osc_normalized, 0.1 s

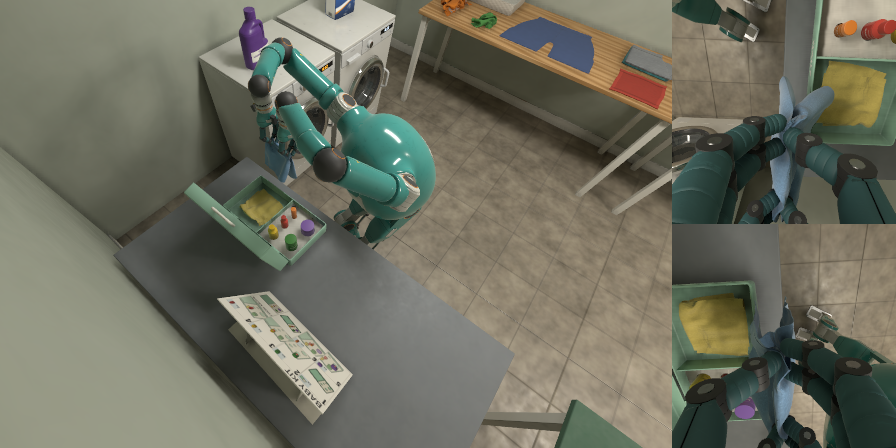R 390 -219 1057, -5 6 -100, -90 -43 2, 0, tips 0 -10 145, 12 5 147, -12 5 147. L 353 -133 1059, 2 -6 -100, 91 42 -1, 0, tips 0 7 146, 12 -6 147, -12 -5 147. Base. Camera 589 702 1967, -25 -45 -86, -91 42 5

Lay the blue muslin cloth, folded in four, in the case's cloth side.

[-0.010, -0.003, -0.028, -0.003, 0.015, 0.000, 1.00, 0.000, 0.000, 0.000, 0.000, 0.000, 0.000, 0.000, 0.000, 0.000, -0.010, -0.004, -0.028, -0.004, 0.015, 0.000, 1.00, 0.000, 0.000, 0.000, 0.000, 0.000, 0.000, 0.000, 0.000, 0.000, 0.000, 0.000, 0.000]
